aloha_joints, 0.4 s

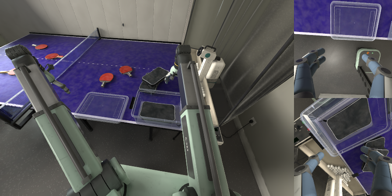R joints -9 107 180 -1 -100 -56, 648 -82 1078, 13 0 -99, 43 90 6, 93, tips 0 -58 146, 12 52 147, -12 52 147. L joints 50 112 176 6 -107 42, 442 592 1120, 13 -1 -99, 0 -100 1, 93, tips 0 58 146, 12 -53 147, -12 -53 147. Torso joints 635. Camera 38 12 1603, 66 10 -75, 15 -99 0
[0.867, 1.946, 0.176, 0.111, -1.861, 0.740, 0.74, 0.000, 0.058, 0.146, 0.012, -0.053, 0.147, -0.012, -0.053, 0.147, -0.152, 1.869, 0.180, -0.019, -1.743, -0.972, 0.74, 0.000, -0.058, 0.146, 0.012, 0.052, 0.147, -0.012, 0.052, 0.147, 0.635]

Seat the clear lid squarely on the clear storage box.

[0.893, 1.912, 0.188, 0.234, -1.726, 0.735, 0.52, 0.000, 0.046, 0.146, 0.012, -0.034, 0.147, -0.012, -0.034, 0.147, -0.324, 1.873, 0.155, -0.090, -1.591, -0.190, 0.51, 0.000, -0.045, 0.146, 0.012, 0.033, 0.147, -0.012, 0.033, 0.147, 0.635]
